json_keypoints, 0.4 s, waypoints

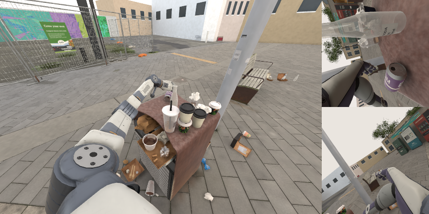R 408 -322 1089, 64 76 -11, 76 -59 29, 96, tips 15 -12 123, 21 106 124, 4 106 125, -13 107 122, -28 104 102. L 736 621 994, 67 49 -56, -54 84 9, 92, tips 15 7 124, 21 -100 126, 4 -100 125, -12 -101 122, -27 -99 105. Head 46 36. Camera 111 63 1408, 56 59 -58, 72 -69 0
{"right": {"points": [331.5, -414.1, 1102.2, 363.9, -288.3, 1072.6, 451.6, -356.6, 1105.8], "thumb": [14.9, -12.0, 123.1], "index": [21.1, 105.6, 124.2], "middle": [3.9, 106.3, 125.3], "ring": [-12.6, 106.7, 121.6], "little": [-28.1, 104.4, 102.2]}, "left": {"points": [656.1, 562.2, 1060.7, 706.4, 667.6, 998.5, 766.5, 573.9, 988.7], "thumb": [15.0, 6.5, 124.3], "index": [21.1, -100.3, 125.7], "middle": [4.0, -100.1, 125.4], "ring": [-12.5, -101.0, 121.6], "little": [-27.5, -99.4, 104.9]}, "head": [0.804, 0.622]}

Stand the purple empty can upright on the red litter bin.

{"right": {"points": [331.4, -414.1, 1102.3, 363.8, -288.2, 1072.7, 451.5, -356.5, 1105.9]}, "left": {"points": [652.9, 562.1, 1038.4, 708.0, 661.4, 975.7, 760.0, 578.0, 967.0], "thumb": [15.0, -6.5, 126.2], "index": [21.1, -95.3, 126.7], "middle": [4.0, -97.1, 125.4], "ring": [-12.5, -97.0, 121.6], "little": [-27.5, -97.4, 105.9]}}
